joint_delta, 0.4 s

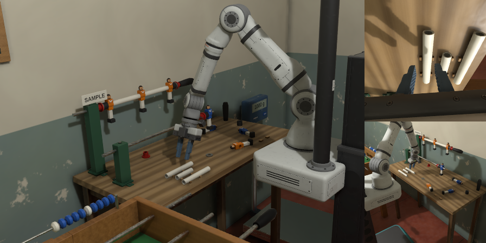R joints -21 36 121 54 25 -129, 472 245 62, -1 37 -93, -98 -17 -5, 33. Torso joints 526. Base. Camera -644 1293 692, 69 -65 -30, -70 -71 -5

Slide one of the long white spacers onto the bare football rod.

R489517493588523489500
